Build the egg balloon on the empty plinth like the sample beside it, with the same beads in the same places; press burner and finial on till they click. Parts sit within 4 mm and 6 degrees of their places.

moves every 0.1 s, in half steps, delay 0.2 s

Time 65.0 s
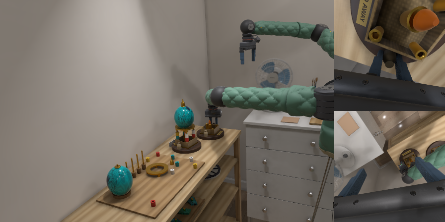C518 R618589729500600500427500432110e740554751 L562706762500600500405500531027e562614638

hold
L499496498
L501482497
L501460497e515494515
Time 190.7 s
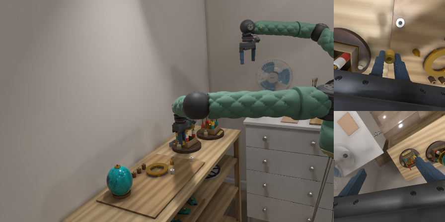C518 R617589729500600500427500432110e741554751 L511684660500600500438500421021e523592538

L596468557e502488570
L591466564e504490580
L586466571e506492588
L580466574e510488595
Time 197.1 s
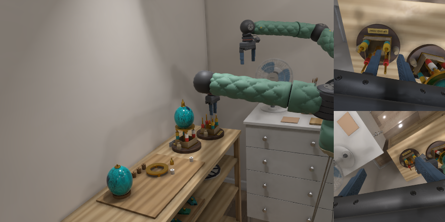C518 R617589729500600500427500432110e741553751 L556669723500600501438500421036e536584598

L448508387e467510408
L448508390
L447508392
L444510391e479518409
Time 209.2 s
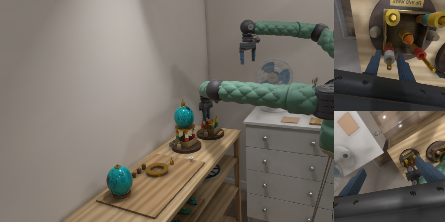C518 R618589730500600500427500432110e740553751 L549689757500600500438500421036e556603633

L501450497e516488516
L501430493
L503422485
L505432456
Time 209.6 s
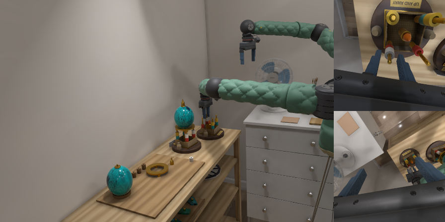C518 R618589730500600500427500432110e741553751 L550681757500600500438500421036e556598632

L508450424e462474448
L506470400e452474430
L505482390e450482423
L502496384e451490415
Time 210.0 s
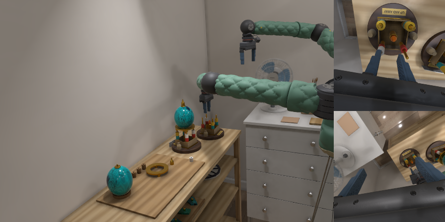C518 R618589729500600500427500432110e740553751 L551670744500600500438500421036e547589619

L497502383
L492508383
L487510386
L481514387e466504414
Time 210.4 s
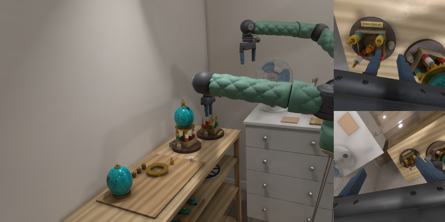C518 R618589729500600500427500432110e741553751 L551671721500600500438500421036e536585598

L477516389
L474516391
L470520393
L465522391e478518411
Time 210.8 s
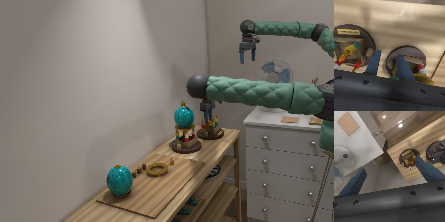C518 R617589729500600500427500432110e741554751 L545675697500600500438500421036e528585577

L461524393e483516416
L457524398e487516418
L454528402e489520419
L452528405e492524424
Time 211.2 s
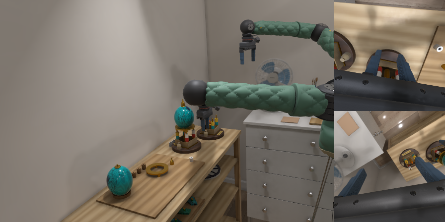C518 R617589729500600500427500432110e741554751 L537680675500600500438500421036e524587557

L447530408e495526425
L444534412e498524430
L441540414e500526434
L440542421e500528447
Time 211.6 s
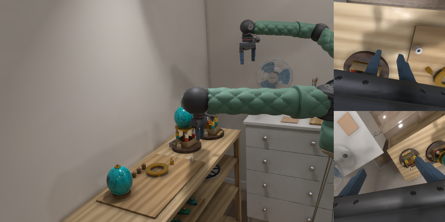C518 R617589729500600500427500432110e740554751 L527686659500600500438500421036e523591538

L442548429e501532456
L459546452e500526479
L475542471e499520498
L491520491e498510513
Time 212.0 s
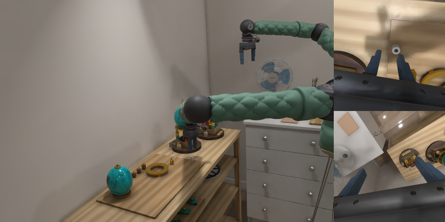C518 R617589729500600500427500432110e741554751 L515698644500600500438500421036e524596526

Le497512515
hold
L503496498
L502498499
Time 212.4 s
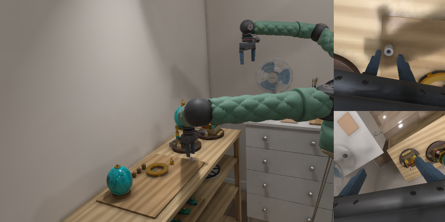C518 R617589729500600500427500432110e741553751 L514700643500600500438500421036e524597526

L503508501
L504520503503500501500
L505526502
L504526500
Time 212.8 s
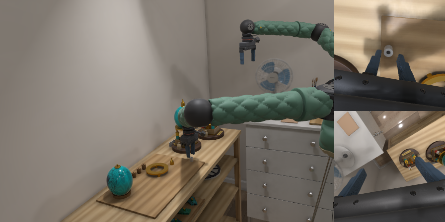C518 R617589729500600500427500432110e741553751 L514702644500600500438500421036e524598526

L504522500e497508527
L503516501
L503506501
L502500499
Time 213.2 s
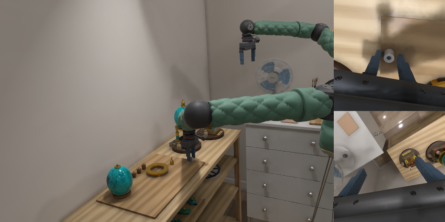C518 R617589729500600500427500432110e741554751 L514708644500600501438501421036e524600527

hold
hold
hold
hold
L505494502
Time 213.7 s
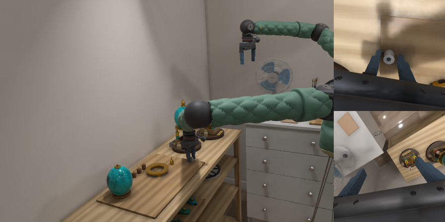C518 R617589729500600500427500432110e741554751 L514708644500600501438501421036e524600527

hold
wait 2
L503496501498500501481
hold
hold
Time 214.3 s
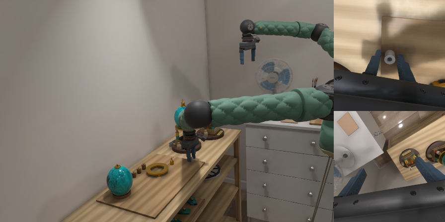C518 R617589729500600500427500432110e741554751 L514708644500600501438500421034e524600528

hold
L504486500
L510466506500500500494
L521442518
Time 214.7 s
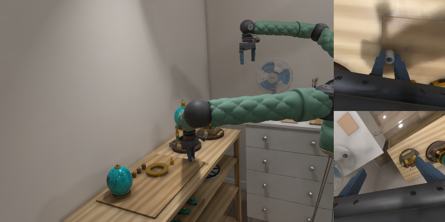C518 R617589729500600500427500432110e741554751 L514706644500600500438500421021e524600528

L536428535
L547420552e498470549
L549420564e497470561
L548424570e499470572
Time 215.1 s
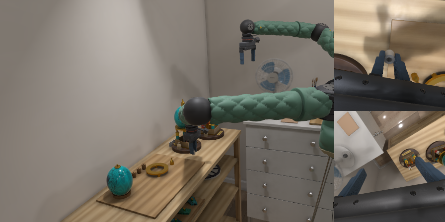C518 R617589729500600500427500432110e741554751 L522692652500600500438500421021e524595531

L545428573e500472578
L546430578e502474586
L540434581e504480589
L539438586e507480595
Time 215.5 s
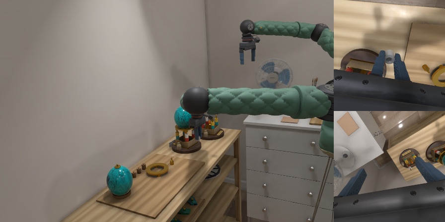C518 R617589729500600500427500432110e740554751 L530678668500600500438500421021e524588544

L536446590e511482602
L534448593e514484604
L529452598e518488607
L526456600e522494614
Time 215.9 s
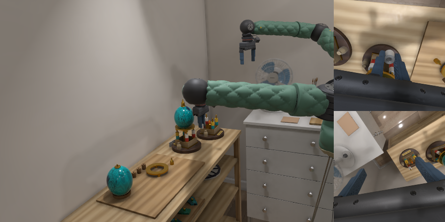C518 R617589729500600500427500432110e740554751 L537668686500600500438500421021e526582561

L523462604e526500616
L518470602e529504614
L514476604e535508616
L511482606e539514616
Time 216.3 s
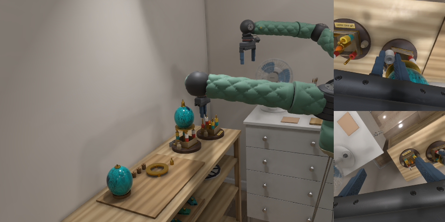C518 R617589729500600500427500432110e741553751 L540661705500600500438500421021e530580581

L507490608e545522622
L503502604
L499514601
L497526584
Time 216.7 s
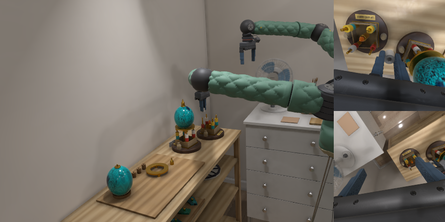C518 R618589730500600500427500432110e741553751 L542660727500600499438500421021e538581602

L495532553
L496528525
L496512505
L498500497
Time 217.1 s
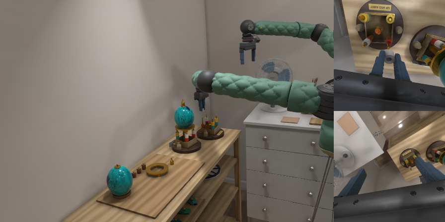C518 R618589730500600500427500432110e741553751 L541666741500600500438500421021e544588615

L500496496
hold
hold
hold
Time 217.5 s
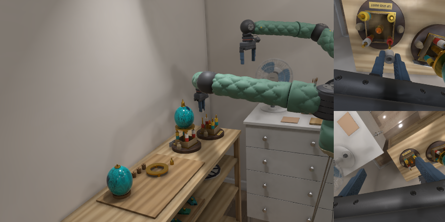C518 R618589729500600500427500432110e741553751 L541666741500600500438500421021e544588615

L497498495e511510519
L496498493
hold
hold
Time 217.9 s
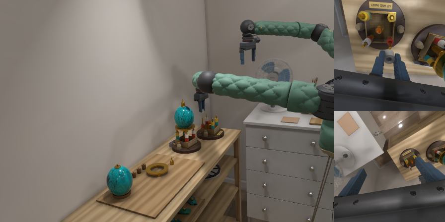C518 R618589730500600500427500432110e741553751 L541667741500600500438500421021e544587615

hold
L501504497
L501512497
L501518497
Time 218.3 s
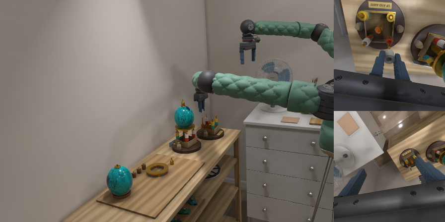C518 R618589730500600500427500432110e741553751 L541667741500600500438500421021e544587615

L501520497
L500528496
L500542496
L501550497e512544525
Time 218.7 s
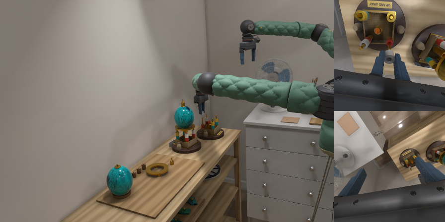C518 R618589730500600500427500432110e741553751 L541672741500600500438500421021e544590615

L501550497e514540529
L501548497e514538524
L501548497
L500534496
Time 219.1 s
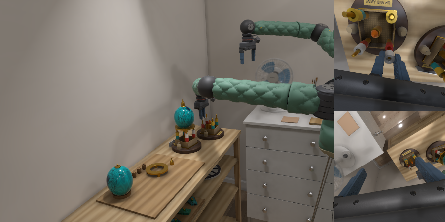C518 R618589730500600500427500432110e741554751 L541683741500600500438500421021e545595617

L500518496
hold
hold
L501498497
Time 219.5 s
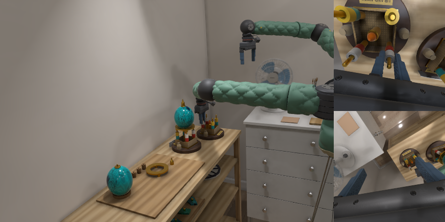C518 R618589729500600500427500432110e741553751 L541688741500600500438500421021e545598617

hold
L501498497500500500521
hold
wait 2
L501492497
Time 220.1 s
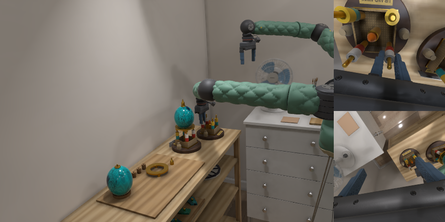C518 R618589730500600500427500432110e741553751 L541688741500600500438500421042e545599617

L501472497
L500448496
L501426490e505480509
L504420479e501468497
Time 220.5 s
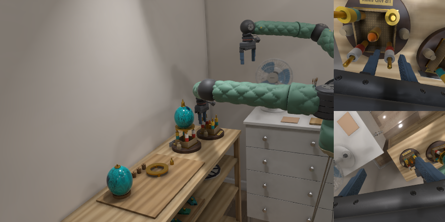C518 R618589730500600500427500432110e741553751 L541685741500600500438500421042e544596616

L509424451500498500500
L509436417
L505454394
L499464384e461480414
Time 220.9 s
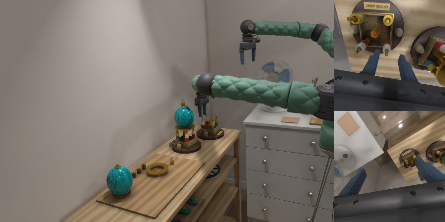C518 R618589730500600500427500432110e741553751 L542671734499600500439500421042e540587607

L494476382499498498500e465486412
L489482382e467490408
L481490384e470500405
L472494383e474504407
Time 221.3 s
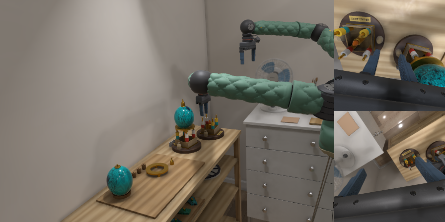C518 R617589729500600500427500432110e741554751 L541664709500600500440500420042e531581585

L466500386499498498500e477510405
L461502389e481514408
L455508390498498501500e484518410
L449512391498498501500e488520413
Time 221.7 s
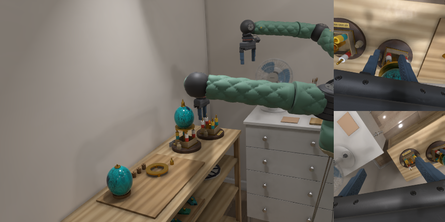C518 R617589729500600500427500432110e741553751 L536664689500600500440500420042e526580562

L445514398e492522415
L441516402500498500500e496520422
L437520407e498524430
L433522409e500526434
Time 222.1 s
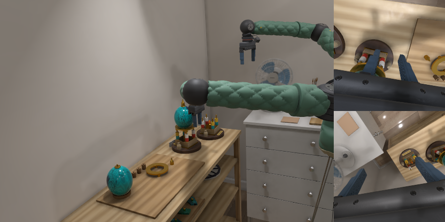C518 R617589729500600500427500432110e741554751 L525667667500600500441500419042e524583540

L431524413500498500500e502526437
L427528415e503526443
L423530419e503526452
L423532424498498501500e503528464
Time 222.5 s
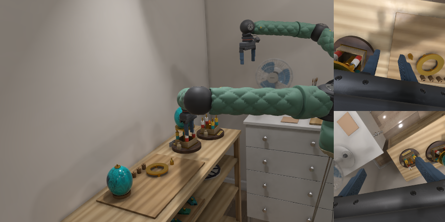C518 R617589729500600500427500432110e740554751 L510672649500600500442500418042e525588523

L418534427e502526471
L420536430e502526478
L415538433500498500500e501522486
L417540437e500520496
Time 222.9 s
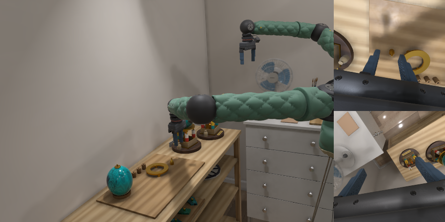C518 R617589729500600500427500432110e741553751 L494680633500600500443500418042e527593513

L415542438
L415542442
L414544445
L418546452e492524527
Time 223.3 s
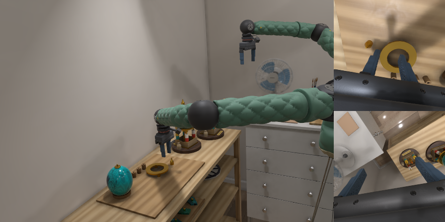C518 R617589729500600500427500432110e741554751 L476689620501600500444500417042e527597509

L435542461499498503500e491520533
L456532474e490518535
L480514488e494512526
L494502497
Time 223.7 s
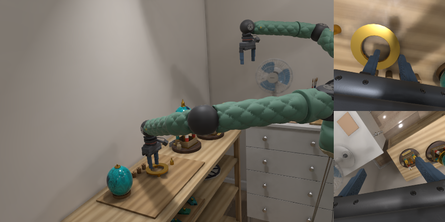C518 R617589729500600500427500432110e741554751 L459699610500600500445500417042e527600511

L502494499500500500500
hold
hold
hold
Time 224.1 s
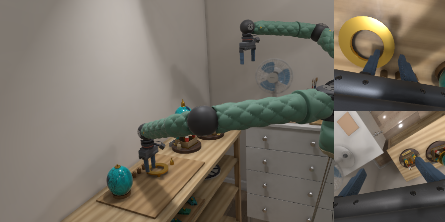C518 R617589729500600500427500432110e741554751 L458700610500600500444500417042e527601511

hold
L505494502
L506494503
hold
L504494500
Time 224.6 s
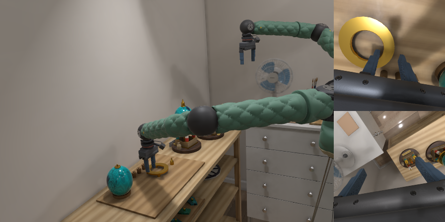C518 R617589729500600500427500432110e741554751 L458700610500600499445500417042e526601511

hold
hold
L502508499
L502520499503500501500
L502524499
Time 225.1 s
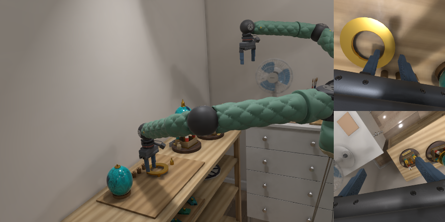C518 R617589729500600500427500432110e741554751 L458700610500600500445500417042e526601511

L502516499
L503512501
L503512501
L503508501
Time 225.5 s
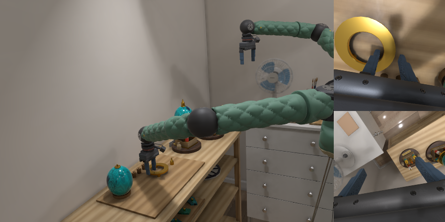C518 R617589729500600500427500432110e741554751 L458705610500600501444501417042e526603512

hold
hold
L503494498
L503494498500500500460
